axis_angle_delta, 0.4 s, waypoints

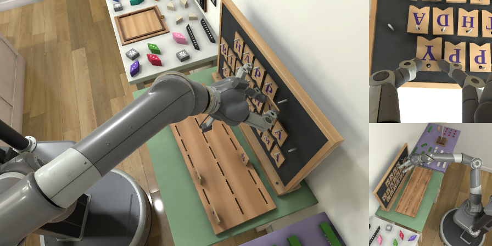R 794 112 338, 79 27 -54, -32 95 0, 30, tips 0 -28 176, 30 117 164, 0 25 178, -30 117 163. Base. Camera 630 -249 851, -7 53 -85, 100 0 -8

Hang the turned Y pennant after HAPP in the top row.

position: 1.4 0.4 0.0; gripper: 1.5; thumb: 0.0 0.2 -0.1; index: 0.0 0.0 0.0; middle: 0.0 -0.2 -0.1; ring: 0.0 0.0 0.0
base: 0.0 0.0 -0.1
